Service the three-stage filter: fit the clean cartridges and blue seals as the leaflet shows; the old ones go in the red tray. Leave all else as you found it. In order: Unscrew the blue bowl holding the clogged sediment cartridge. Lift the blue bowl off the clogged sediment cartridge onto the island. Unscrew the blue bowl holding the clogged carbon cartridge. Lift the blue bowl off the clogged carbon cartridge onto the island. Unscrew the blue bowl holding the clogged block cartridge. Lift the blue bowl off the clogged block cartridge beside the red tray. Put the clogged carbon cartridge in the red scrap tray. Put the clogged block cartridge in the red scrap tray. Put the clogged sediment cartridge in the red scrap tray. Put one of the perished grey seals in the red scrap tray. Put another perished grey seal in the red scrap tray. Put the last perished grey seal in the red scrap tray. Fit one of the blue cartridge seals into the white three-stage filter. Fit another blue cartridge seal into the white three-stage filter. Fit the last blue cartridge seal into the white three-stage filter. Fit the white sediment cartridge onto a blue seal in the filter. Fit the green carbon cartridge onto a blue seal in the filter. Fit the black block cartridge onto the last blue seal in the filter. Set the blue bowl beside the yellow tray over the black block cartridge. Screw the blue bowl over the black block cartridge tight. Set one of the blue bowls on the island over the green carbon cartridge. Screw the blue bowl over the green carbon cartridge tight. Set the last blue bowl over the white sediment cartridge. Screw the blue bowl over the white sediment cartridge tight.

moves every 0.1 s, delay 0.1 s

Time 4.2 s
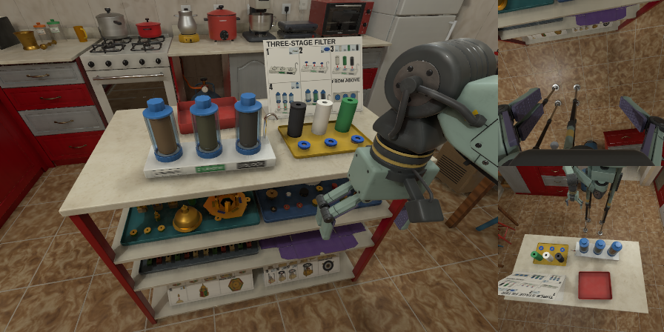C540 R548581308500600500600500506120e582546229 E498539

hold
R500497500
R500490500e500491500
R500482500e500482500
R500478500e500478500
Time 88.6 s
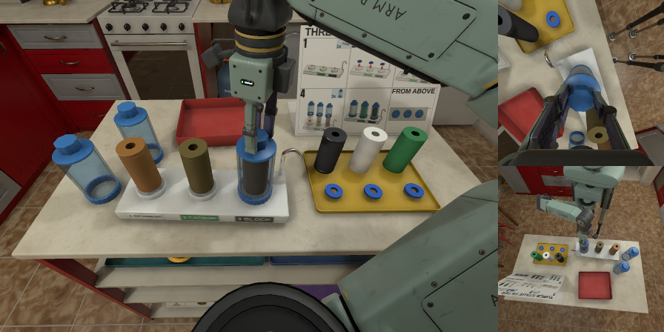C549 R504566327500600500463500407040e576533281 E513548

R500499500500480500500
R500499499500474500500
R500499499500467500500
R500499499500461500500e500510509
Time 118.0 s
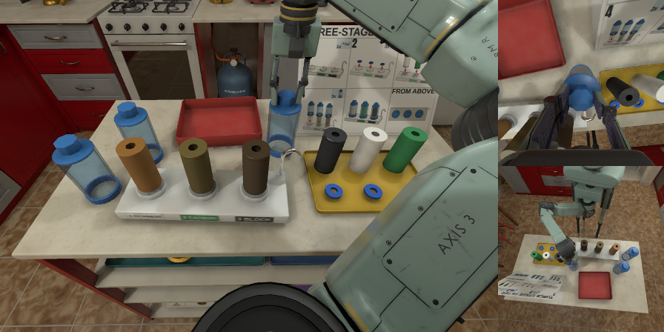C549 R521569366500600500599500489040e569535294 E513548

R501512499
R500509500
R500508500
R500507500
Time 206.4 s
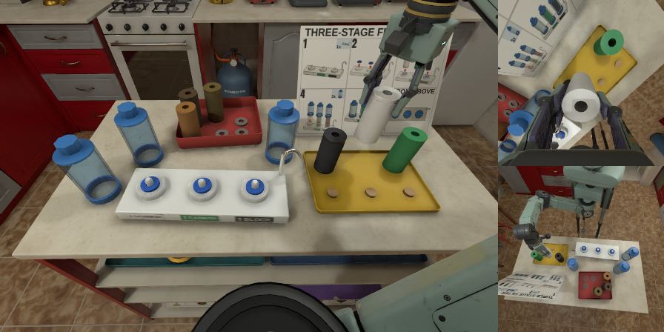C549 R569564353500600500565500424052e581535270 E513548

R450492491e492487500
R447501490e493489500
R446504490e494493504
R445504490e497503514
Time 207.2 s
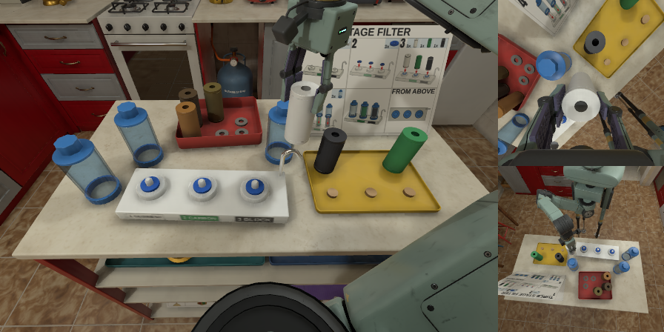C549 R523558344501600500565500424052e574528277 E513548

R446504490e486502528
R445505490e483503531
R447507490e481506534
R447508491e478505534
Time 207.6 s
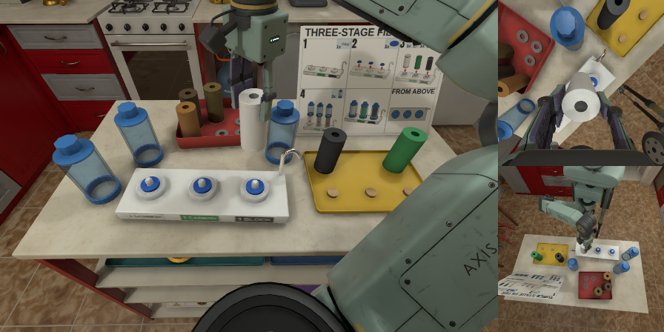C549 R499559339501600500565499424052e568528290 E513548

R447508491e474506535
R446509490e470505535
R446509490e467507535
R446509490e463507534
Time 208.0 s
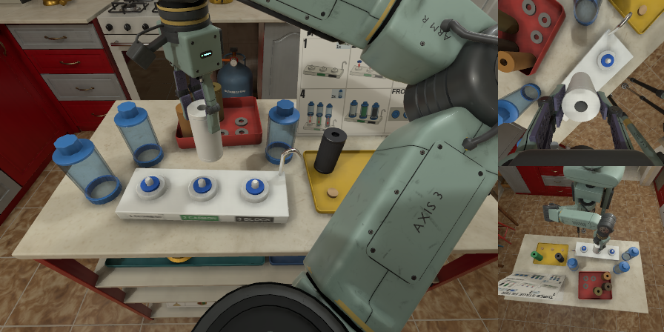C549 R476563335501600500565499424052e556530304 E513548

R448509491
R449511490e461504525
R455511491e463510524
R468512494
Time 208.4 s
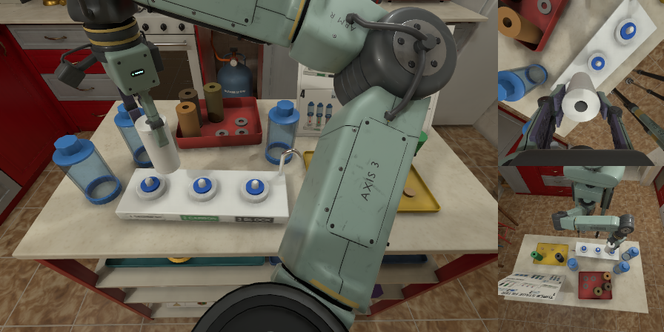C549 R456566331501600500565499424052e539532317 E513548

R480511497
R491506499
hold
hold
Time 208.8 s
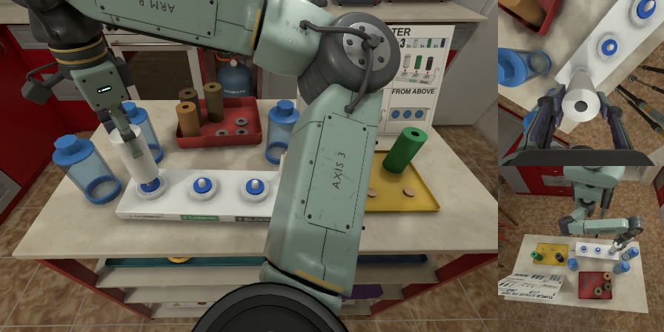C549 R444571328501600500565500424052e530534321 E513548

hold
R500506500
R500513500
R500514500
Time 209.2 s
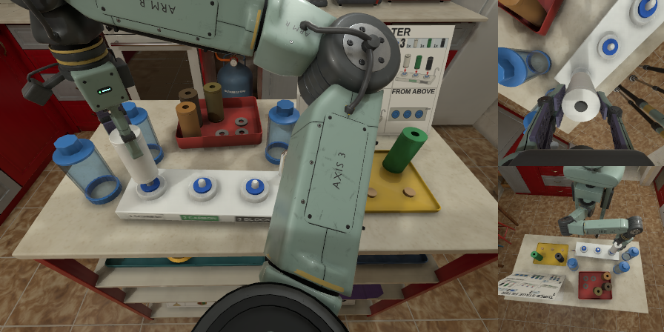C549 R444571328500600500565500424052e531534322 E513548

R500512499
R500510499
R500509500
R500506500
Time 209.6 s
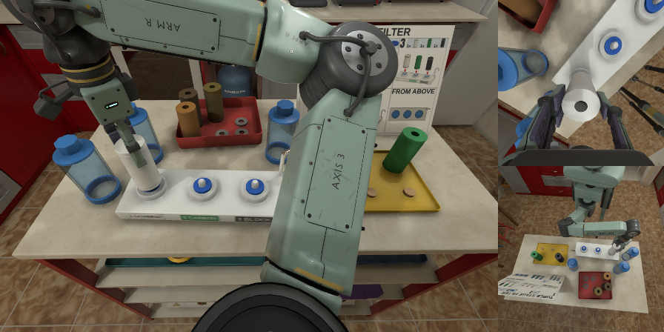C549 R444578328500600500565500424052e531537323 E513548

R500502500
hold
hold
R500500500500500500516
hold
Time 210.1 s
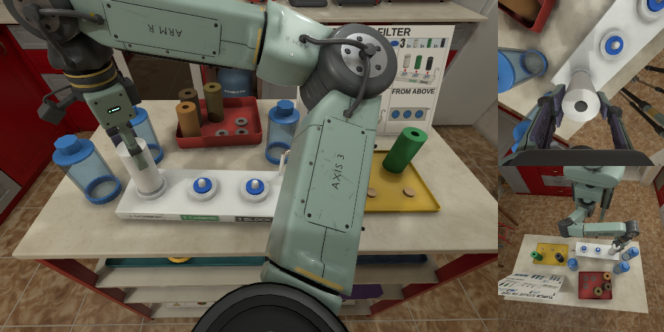C549 R444579328500600500565500424052e532537323 E513548

hold
hold
hold
hold
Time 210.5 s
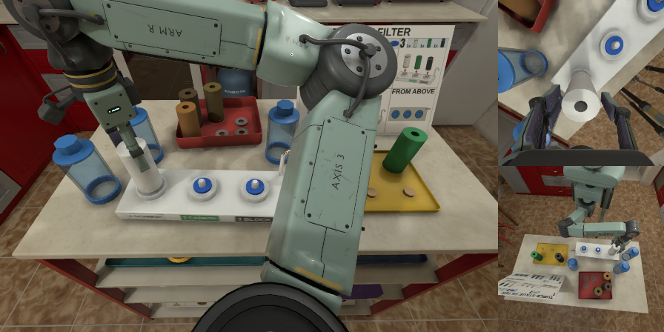C549 R444579328500600500565500424068e532537323 E513548

R500494500
R500484500
R502476500
R504473500
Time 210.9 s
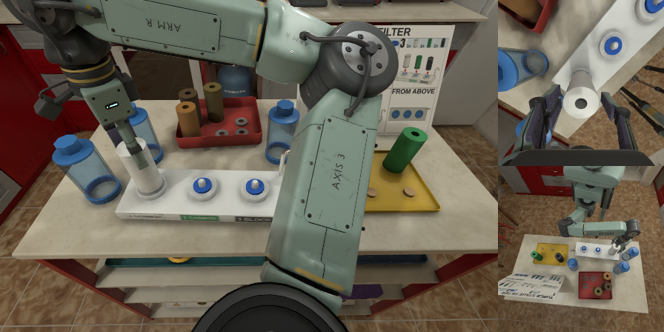C549 R444576328500600500565500424068e531536322 E513548

R514476502
R530485504
R544493507
R551498509500501500500
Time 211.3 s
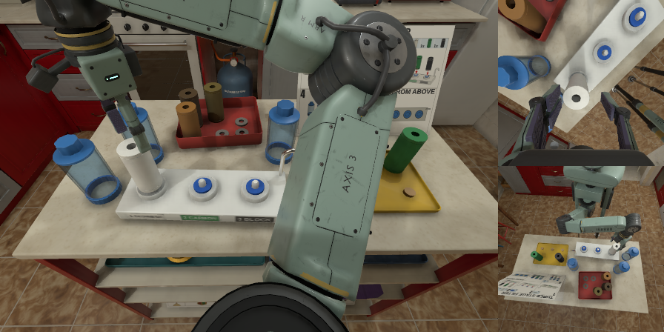C549 R451566329500600500565500424068e536533319 E513548

R554501509
R554503509
R555504509e541510474
R554504509500501499500e539503467
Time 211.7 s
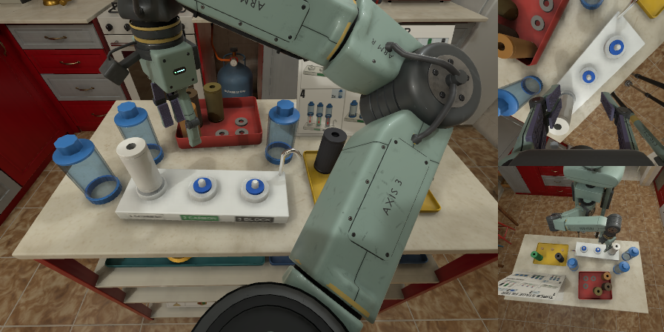C549 R473566333499600501564501423068e554540313 E513548

R555503508e536498462
R554503509e532499463
R553504509e528504467
R554504509499501499500e524500464
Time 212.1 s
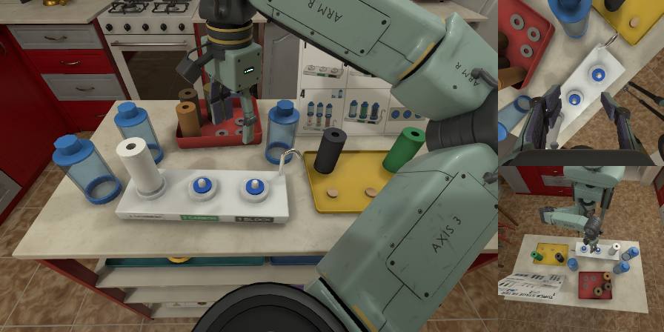C549 R496568337500600501564501423068e570541298 E513548

R555504509e521500464
R554503508e517497464
R553503509e515500469
R554503509501501500500e513504474
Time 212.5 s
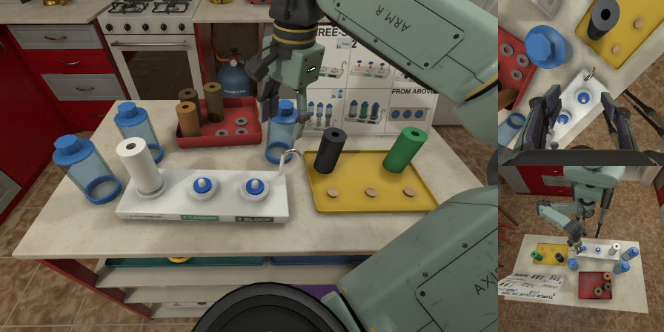C549 R519569341500600500563500423068e580541283 E513548

R554504509e509499474
R555504509500501499500e507499477
R555503509e506504485
R554503509e507509490
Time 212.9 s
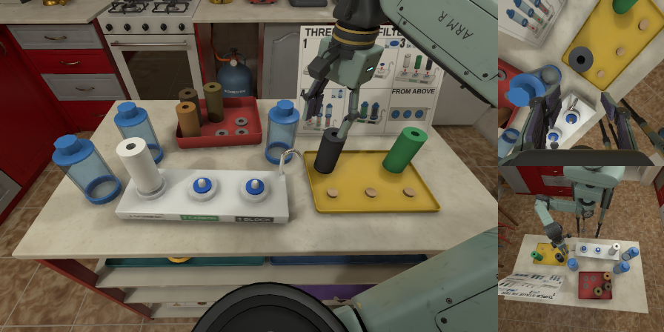C549 R540571345499600500562501422068e584542272 E513548

R553504509e503500489
R553504509e500493489
R553503509501501499500e500497495
R555503510
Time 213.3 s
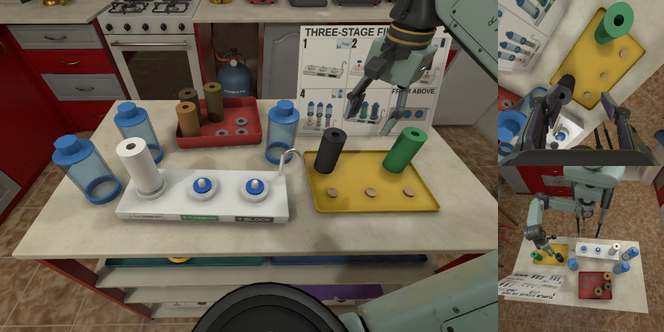C549 R566573349499600499562500422068e586543267 E513548

R553505509500501499500
R552507509
R544510508
R532513506
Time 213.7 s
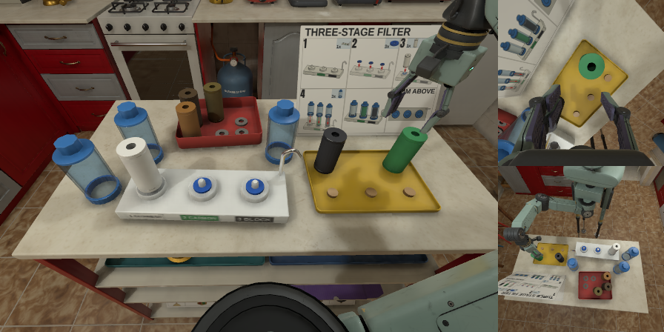C549 R589574353499600500561500421068e586545269 E513548

R518514504
R506512503
R501509502
hold
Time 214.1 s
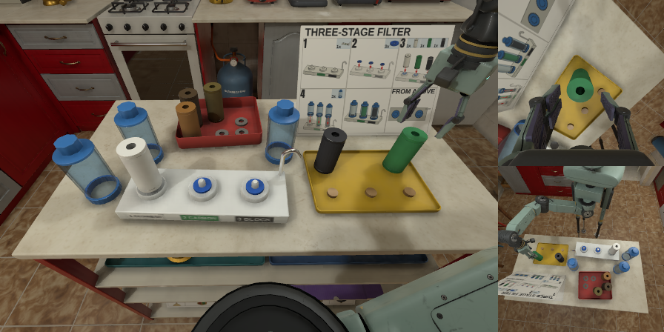C549 R598580355500600500561500421068e587548270 E513548

hold
hold
R500508501
R500517501
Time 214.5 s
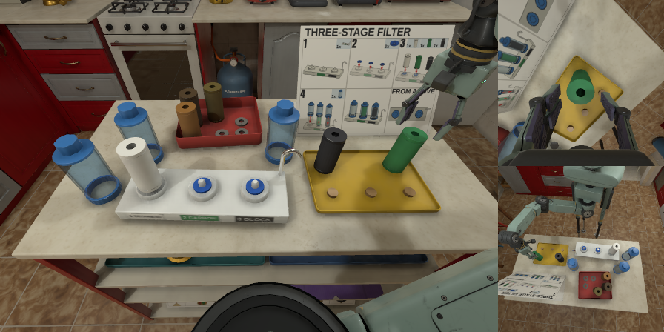C549 R598581355500600500561500421068e587548270 E513548

R501521501
R501519500
R500517500
R500513500
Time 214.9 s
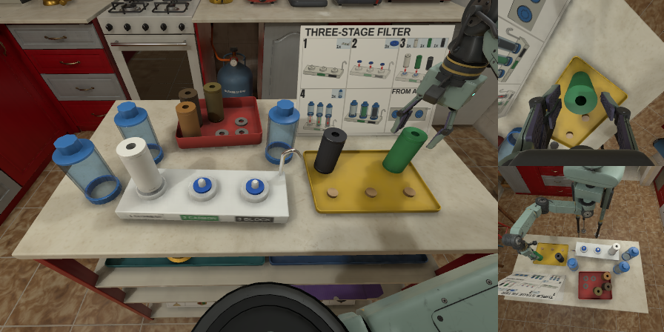C549 R599589355500600500561500421068e589552269 E513548

R500507500
hold
hold
R499500500500500500474
hold
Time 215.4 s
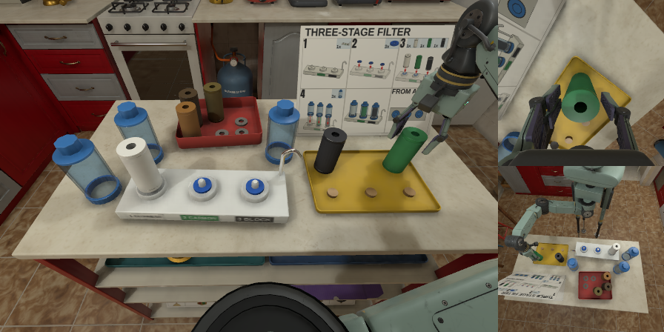C549 R599592355500600500561500421068e590554269 E513548

R500500500
hold
hold
hold
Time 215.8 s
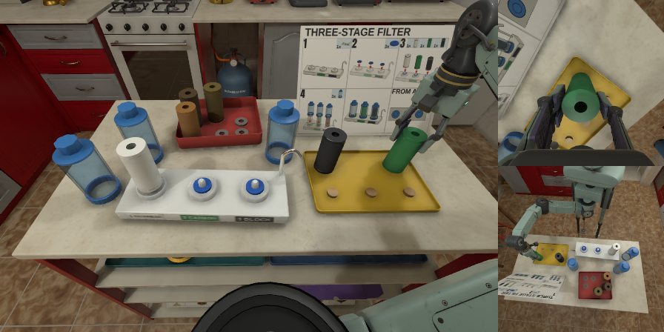C549 R599592355500600500561500421053e590554269 E513548

hold
hold
R500498500
R498490500
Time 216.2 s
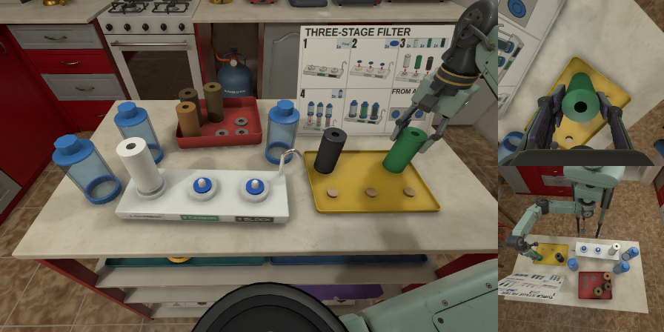C549 R599592355500600500561500421052e590554269 E513548

R494480499
R483470496
R473465494
R466462493
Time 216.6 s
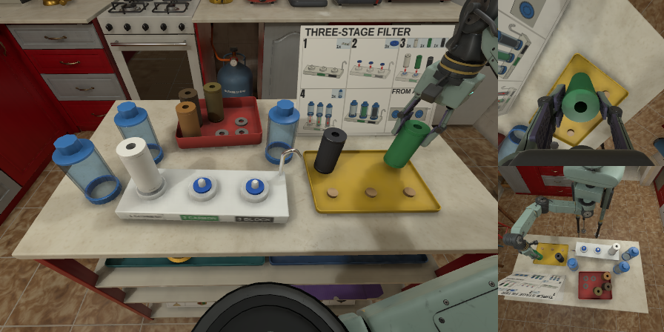C549 R595585355500600500561500421052e588550269 E513548

R463464492
R460466492
R457467491
R455471491
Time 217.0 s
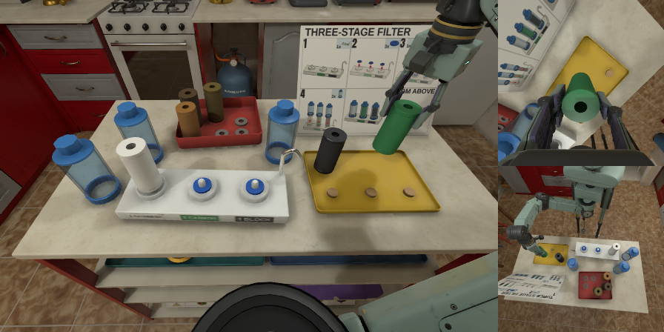C549 R580569351501600500561500421052e585542267 E513548

R454476491
R451483490
R448489489500500501500e492485500
R448494489
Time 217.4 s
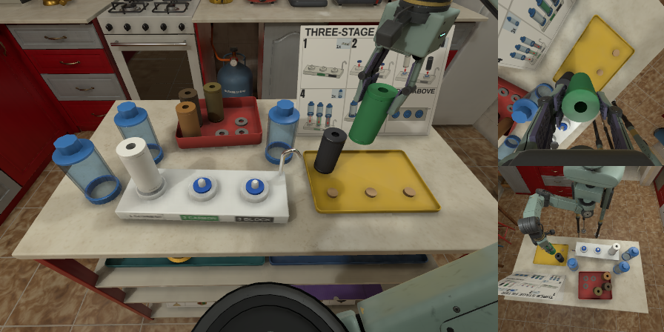C549 R560559347501600500561500421052e582535268 E513548

R448497489
R447499490
R447500489
R446500489e493498518
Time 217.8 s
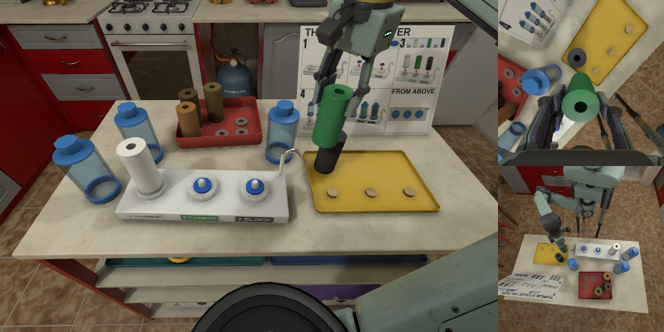C549 R538557342501600500561500421052e579530269 E513548

R446500489e492499522
R447502490e490501526
R447504489e488501528
R448507490e488505532
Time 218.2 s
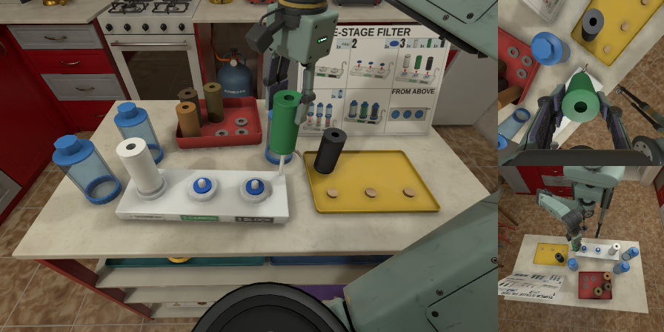C549 R515558337501600500561500421052e574528277 E513548

R448510490e485505534
R449513490e482507536
R450515490e480507535
R453516491e479504531
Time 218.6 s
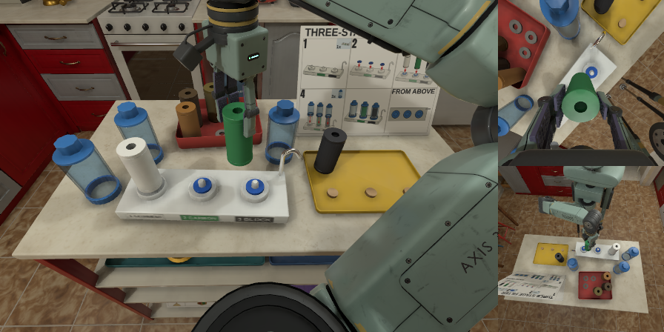C549 R493562332501600500561500421052e568530291 E513548

R458517491e479509532
R471515494e486511524
R483513497
R493507499
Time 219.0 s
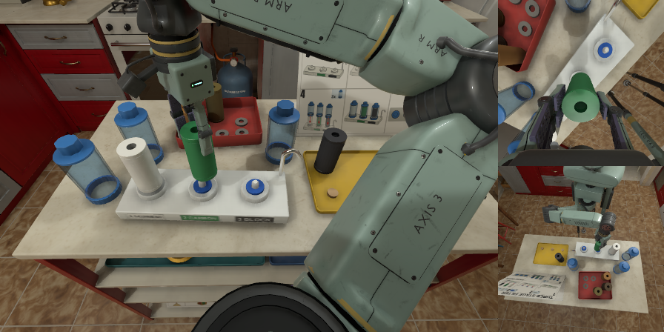C549 R476569328501600500561500421052e559533304 E513548

hold
hold
hold
R501506500
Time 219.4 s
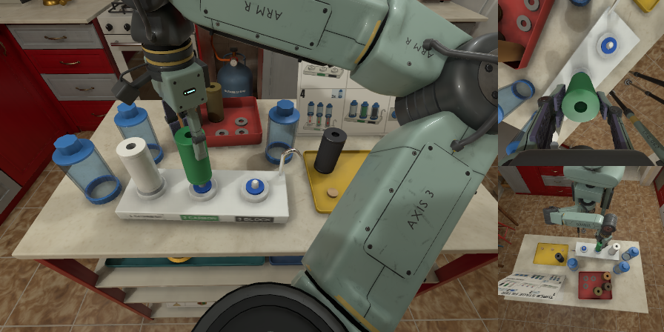C549 R474571328500600500561500421052e558534305 E513548

R501512500
R500514500
R500512499
R500510499
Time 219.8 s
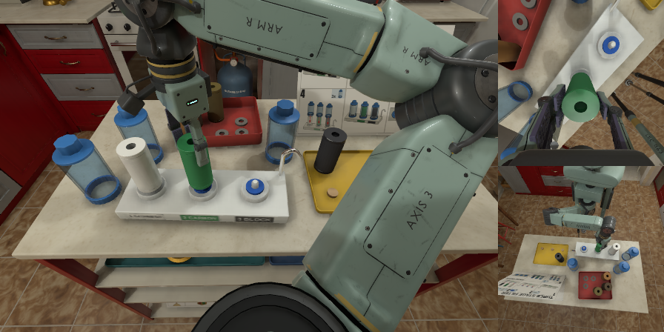C549 R474575328500600500561500421052e559535306 E513548

R500508500
R500505500
hold
R500500500
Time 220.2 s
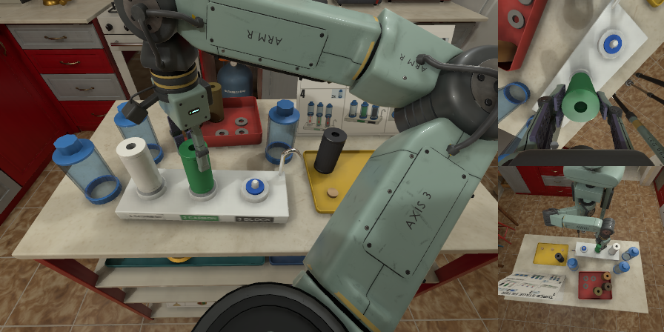C549 R474579328500600500561500421052e559537306 E513548

hold
R500500500500500500516
hold
hold
hold
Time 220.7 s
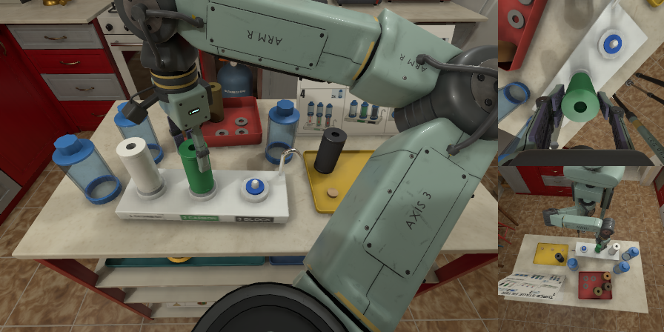C549 R474579328500600500561500421059e559537306 E513548

hold
hold
R500499500
R500490500
R500480500
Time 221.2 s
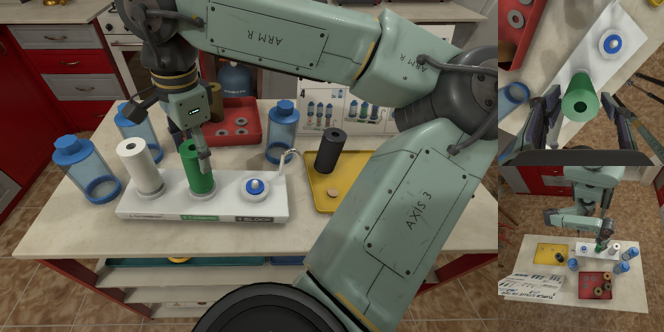C549 R474579328500600500561500421068e559537306 E513548

R502473501
R507473502
R521480507
R535488511
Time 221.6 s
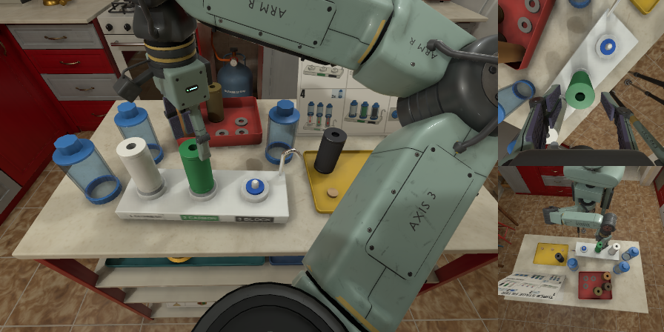C549 R475569328500600500561500421068e559533304 E513548

R546495515
R550500517
R551503517e525514479
R552504517e523503471
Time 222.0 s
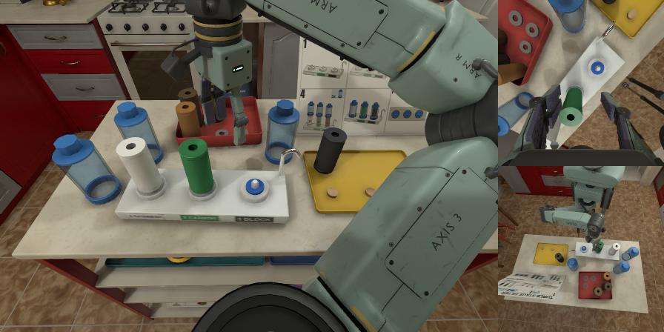C549 R493566334499600500561501421068e568539298 E513548

R552504517e520503472
R552503517e516501473
R552505517e514499473
R552505517e512503479
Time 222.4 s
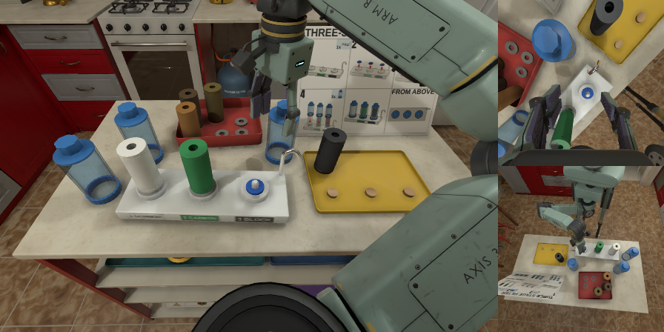C549 R515567342499600500561500421068e577542287 E513548

R551507517e509501481
R551510518e507499482
R548513516e507504487
R543516514e508512493
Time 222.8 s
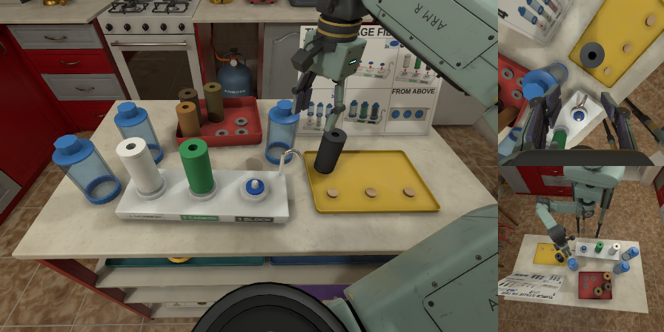C549 R537570350499600500561500421068e582542278 E513548

R532519511e507513496
R519520507
R507516503
R501512500
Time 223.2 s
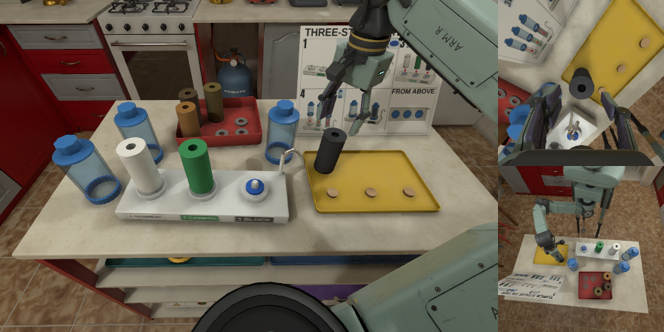C549 R551578354499600500561500421068e585547276 E513548

R500506500
hold
hold
hold
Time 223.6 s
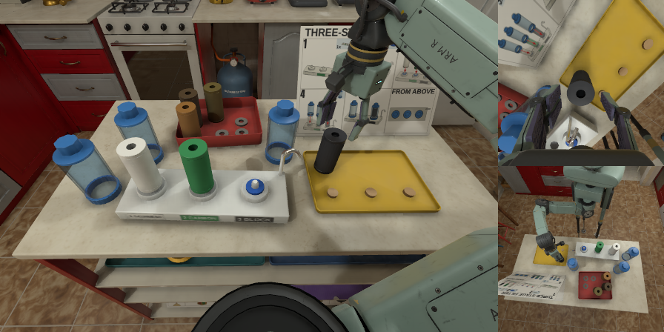C549 R551581354500600500561500421068e586549276 E513548

R499508500e500496496
R499516499e500492492
R500520499e501497493
R500519500
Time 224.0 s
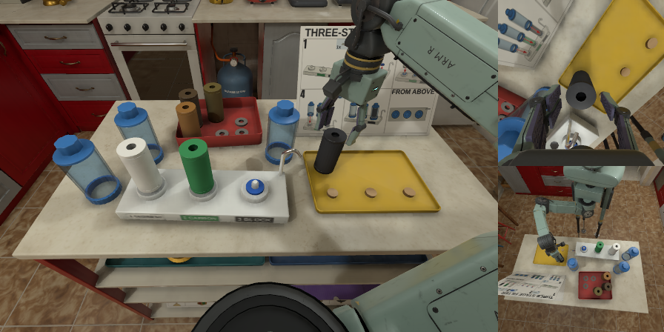C549 R551586354500600500561500421068e586547274 E513548

R500517500
R500513500
R500507500
hold
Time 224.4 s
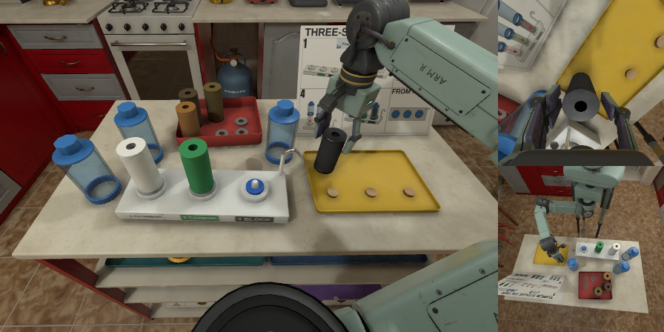C549 R551591354500600500561500421068e587549273 E513548

hold
hold
R500500500500500500474
hold
hold
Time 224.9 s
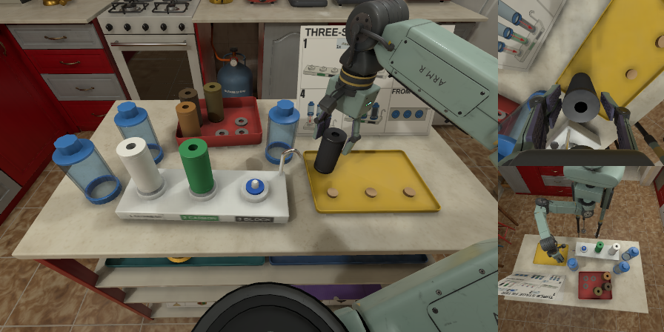C549 R551592354500600500561500421065e587550273 E513548

hold
hold
hold
hold
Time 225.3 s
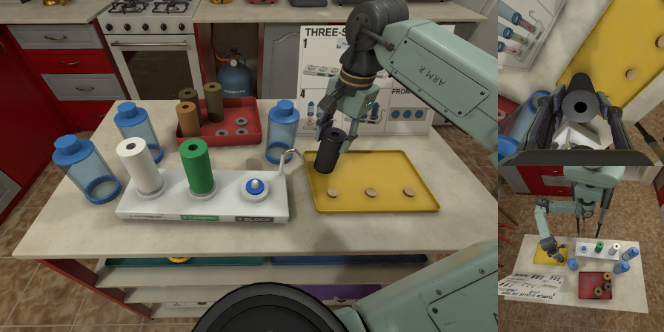C549 R551592354500600500561500421052e587549273 E513548

hold
R499495498
R499486496
R497478487
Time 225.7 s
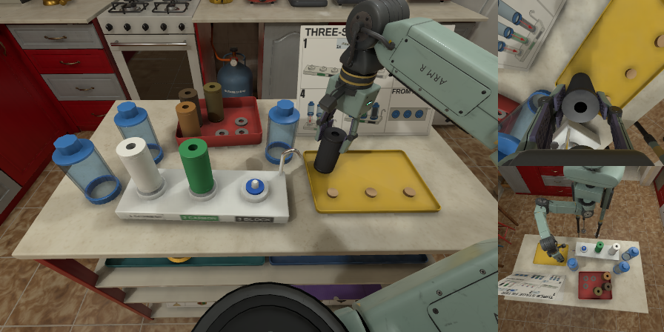C549 R551592354500600500561500421052e587549273 E513548

R494475473
R489476462
R485480456
R478484456
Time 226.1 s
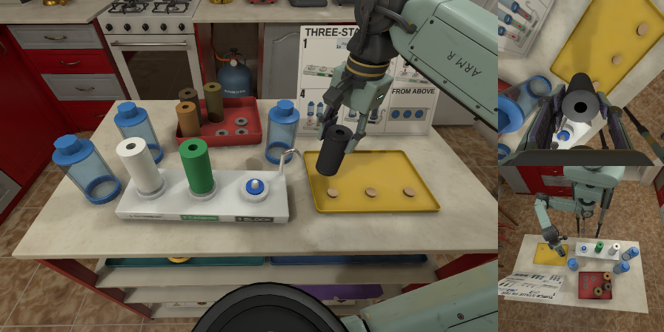C549 R548581341500600501561501421052e587545265 E513548

R470486460
R462487467e495485488
R455487475e491480500
R451488486e488478512
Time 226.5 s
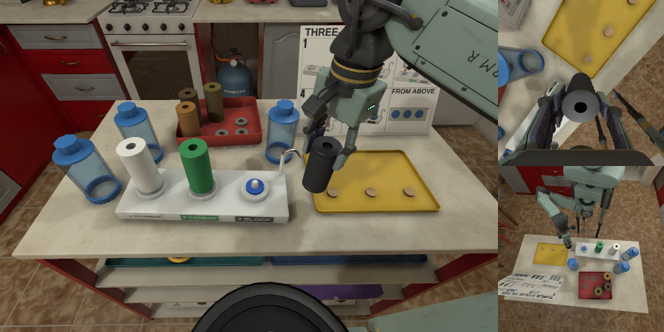C549 R534575326501600501561500421052e587540256 E513548

R449489496e485479525
R450490505e486489540
R454492510e488501549
R462496511e489506546
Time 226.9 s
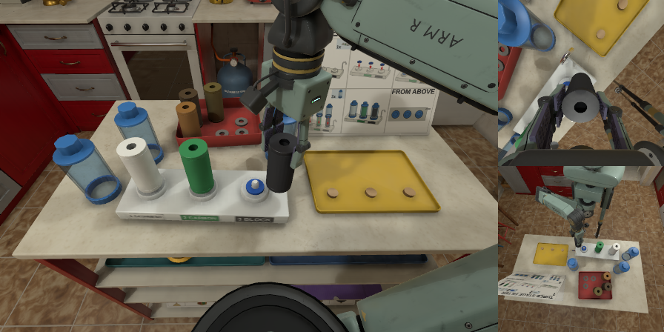C549 R516571324501600500561500421052e581532266 E513548

R474501509
R486503505
R494502502
hold
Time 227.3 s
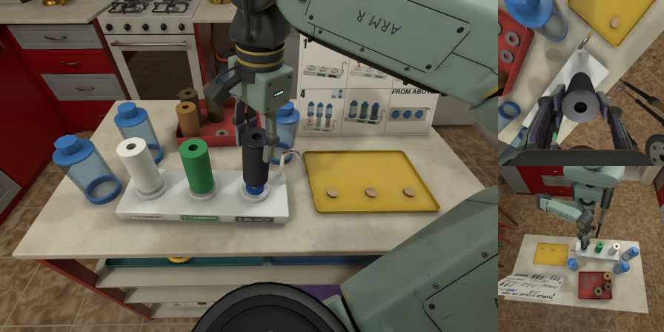C549 R504571327500600500561500421052e577533279 E513548

hold
hold
R501505500
R501512500
R501514500
